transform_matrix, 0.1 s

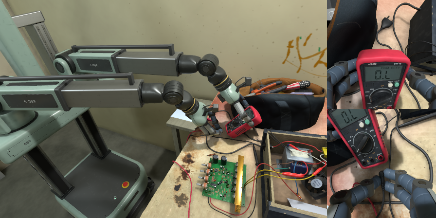R 754 206 800, 43 41 -81, 27 -91 -32, 2, tips 0 -8 144, 12 11 147, -12 9 146. L 848 274 833, 57 9 -82, 35 -93 14, 70, tips 0 45 145, 12 -43 146, -12 -41 147. Camera 933 -313 1288, -52 64 -56, 83 53 -17
right matrix: 0.863 0.266 0.430 0.754 0.078 -0.911 0.405 0.206 0.499 -0.316 -0.807 0.800; gripper: 0.002; thumb: 0.000 -0.008 0.144; index: 0.012 0.011 0.147; middle: -0.012 0.009 0.146
left matrix: 0.745 0.347 0.569 0.848 0.363 -0.927 0.090 0.274 0.559 0.140 -0.817 0.833; gripper: 0.070; thumb: 0.000 0.045 0.145; index: 0.012 -0.043 0.146; middle: -0.012 -0.041 0.147

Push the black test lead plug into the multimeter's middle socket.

right matrix: 0.761 0.453 0.464 0.753 0.210 -0.849 0.484 0.209 0.614 -0.271 -0.742 0.805; gripper: 0.000; thumb: 0.000 0.007 0.137; index: 0.012 -0.002 0.141; middle: -0.012 -0.003 0.141
left matrix: 0.745 0.346 0.569 0.848 0.363 -0.927 0.088 0.274 0.559 0.141 -0.817 0.833; gripper: 0.055; thumb: 0.000 0.017 0.140; index: 0.012 -0.020 0.142; middle: -0.012 -0.018 0.143
